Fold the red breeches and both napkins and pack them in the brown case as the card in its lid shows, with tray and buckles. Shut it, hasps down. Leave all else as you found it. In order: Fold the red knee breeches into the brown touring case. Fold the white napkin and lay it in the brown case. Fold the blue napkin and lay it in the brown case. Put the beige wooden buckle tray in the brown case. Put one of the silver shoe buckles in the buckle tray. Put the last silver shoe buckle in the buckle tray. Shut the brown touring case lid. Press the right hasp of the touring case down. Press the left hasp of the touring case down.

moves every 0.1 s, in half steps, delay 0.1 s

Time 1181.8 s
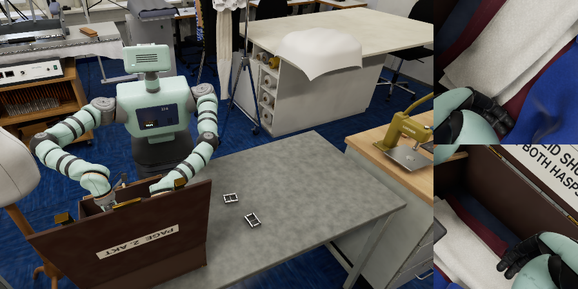C537 R413699401502596529540526412027t512520605i518559606m503559605e340648450 L447724427482573566459434563026t513480604i518442605m503441605e485669477

L498492510
hold
hold
hold
L499492506
L499490508
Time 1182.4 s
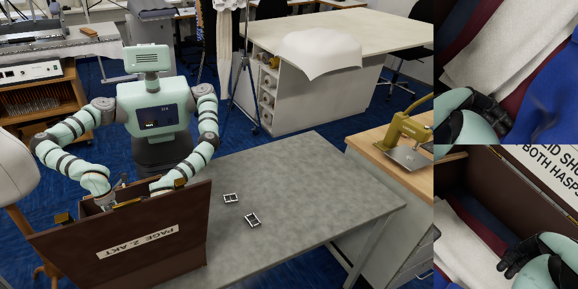C537 R413699401502596529540526412027t512520605i518559606m503559605e340648450 L446723428482573566459434563026t513480604i518442605m503441605e486669477

L499488508
L498488510
L500488510
L500488510
L498488510
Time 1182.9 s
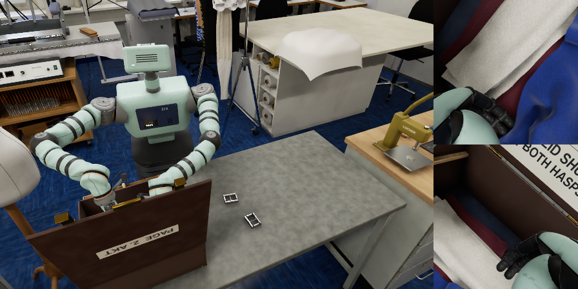C537 R413699401502596529540526412027t512520605i518559606m503559605e340648450 L446720430482573566459434563026t513480604i518442605m503441605e488667477

L498488510
L501488508
L501488508
hold
L501494504
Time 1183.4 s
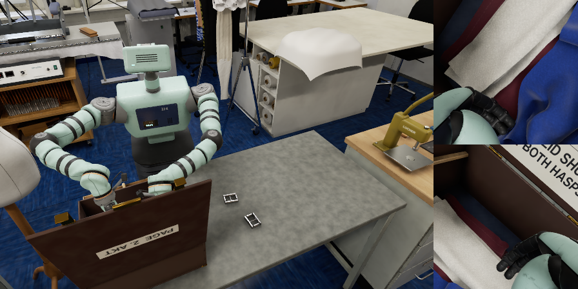C537 R413699401502596529540526412027t512520605i518559606m503559605e340648450 L445718431482573566459434563026t513480604i518442605m503441605e490666477

hold
hold
hold
hold
L504498503494502499500t500496500i500505500m500504500
L506500503490502498500
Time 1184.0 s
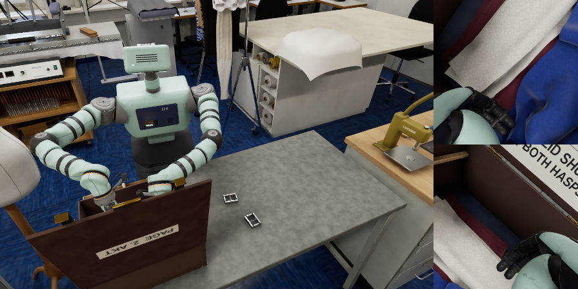C537 R413699401502596529540526412027t512520605i518559606m503559605e340648450 L445718431482574565459434563026t513480604i518442606m503441605e490666477

L503504505t500496500m500504500
L504506503i500503499m500501500
L502506500t501487496i499510497m500504499
L502506502t499500500i500501500m500500501
L501508504t500492498i500505499m500503500
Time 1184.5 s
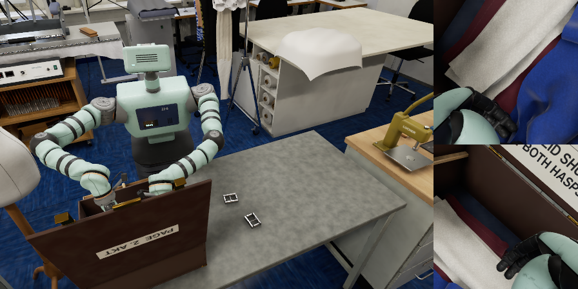C537 R413699401502596529540526412027t512520605i518559606m503559605e340648450 L446720431483576563459436566009t513470603i517451604m503446604e491667477

L501508504t499505502i500495502m500500501
L501506504i500496501
L501506506
L501504506
hold
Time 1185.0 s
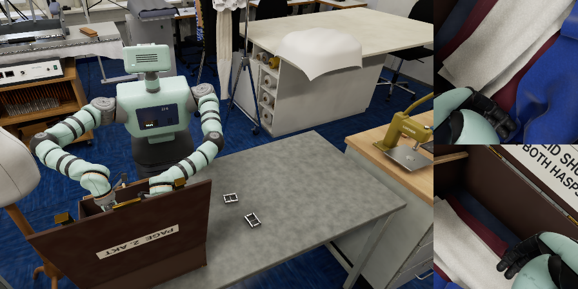C537 R413699401502596529540526412027t512520605i518559606m503559605e340648450 L445723432483576563459436566014t512474604i518447605m503447606e491669478

L501498504
hold
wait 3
L501496506490502498500t500494500i500505500m500506500
L501494508483504495500
L501496506483504493500i500506500m500506500
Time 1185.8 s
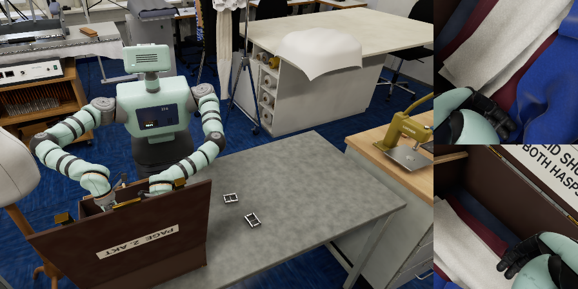C537 R413699401502596529540526412027t512520605i518559606m503559605e340648450 L445723432485579559459440569010t512472605i518449606m503449606e493669478

L501498504487502494500t500495500i500506500m500506500
L502498502492500497500t500495500i500506500m500506500
Lt500495500i500506499m500506499
L504498501t500495500i500507498m500506499
L504496501t500494499
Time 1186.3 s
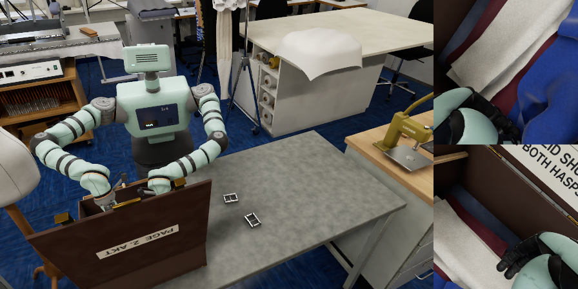C537 R413699401502596529540526412027t512520605i518559606m503559605e340648450 L446724432488584553458448574000t512466605i518457606m503458606e496669478

Lt501493498i500503499m500502499
L502496502t502487495i499507497m500504498
Lt502481492i498512495m501506496
Lt503479491i498514494m501507496
hold
hold
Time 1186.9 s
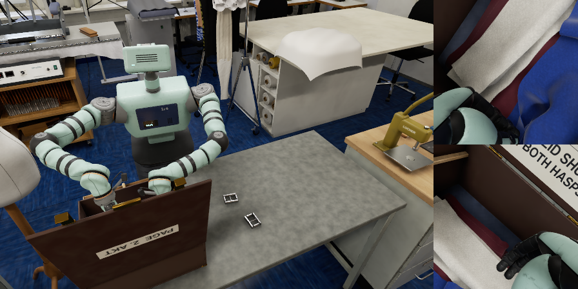C537 R413699401502596529540526412027t512520605i518559606m503559605e340648450 L446724432488584553458448574000t511462604i517458606m504460605e496669478

hold
hold
L502490500498502500500
L502484498496502501500
L503476494496504501500
L503470492494504501500
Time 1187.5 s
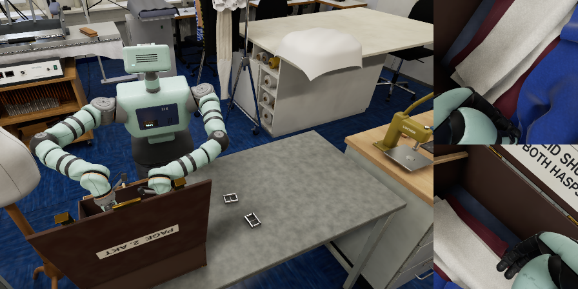C537 R413699401502596529540526412027t512520605i518559606m503559605e340648450 L446722431489585551459449576000t511461604i517458605m503460605e496668478

L506466491491504503500
L506468491493506503500
L503474494496504501500
L503480496496502501500
Lt501501500i500501500m500498500
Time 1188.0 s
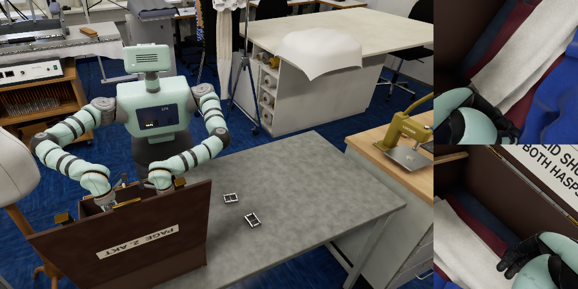C537 R413699401502596529540526412027t512520605i518559606m503559605e340648450 L447714428490588547463453580000t511461604i517458605m503460605e498665478

L502494502
hold
hold
Lt501497499
Lm500501500
hold
hold
Lt501498499
hold
Li500501499
Lt501497499
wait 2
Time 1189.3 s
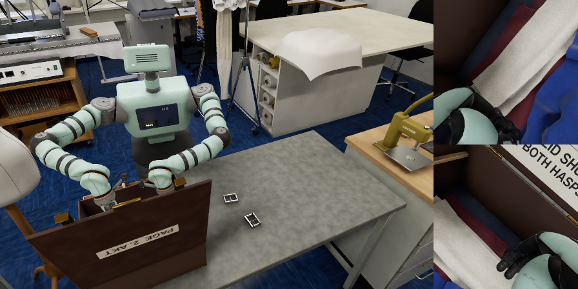C537 R413699401502596529540526412027t512520605i518559606m503559605e340648450 L447714427489588546463453580000t512465604i518459605m503459605e498664478

Li501500500
Lt500497499
hold
hold
Lt500498499i500499500
hold
hold
Lt500497499
hold
hold
Li500499500
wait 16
Li501499500
hold
hold
Li500498500
hold
hold
hold
Lt500498498
hold
Lt500497499
Lt500496499i501499500m500501499
L494498499502500502500t500498500i501497501m500499500
L485500495507500509500t500507501i501490502m500491501
L478500496508500512500t500515500i501483501m499483502
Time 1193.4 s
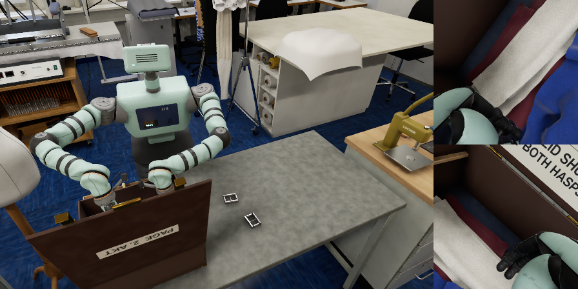C537 R413699401502596529540526412027t512520605i518559606m503559605e340648450 L446714427489588547464452580000t511465604i519459605m503459605e497664478

L478500500511500508500t500516500i500482500m500487499
L479500503512500504500m500490499
L479502507512498504500i499494499
L482506509509498506500t501501500
L488510510506500503500
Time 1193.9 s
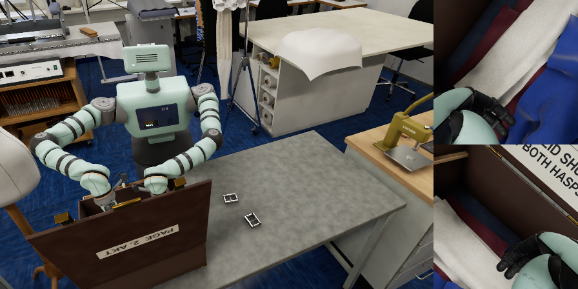C537 R413699401502596529540526412027t512520605i518559606m503559605e340648450 L440715427482581556467441574027t511481604i519440606m503442605e489665477

L494512511
L498512512i499501499
L498510512t501499500
L498506510i499501500
L501502508
